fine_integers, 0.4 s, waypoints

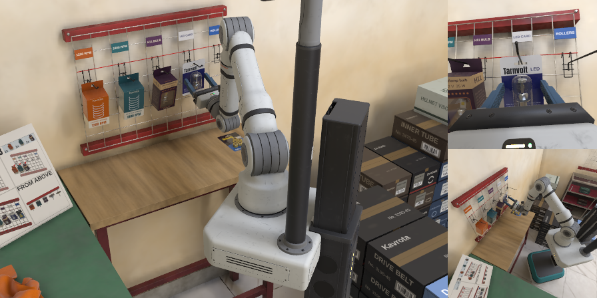R 494 -476 280, 77 -49 41, -56 -83 5, 76. Camera -337 1201 1018, 35 -80 -48, -92 -39 -1
49426,-47647,27993,14272,-3799,21677,7629

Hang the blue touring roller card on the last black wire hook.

48795,-47114,27798,14578,-3845,21499,7629
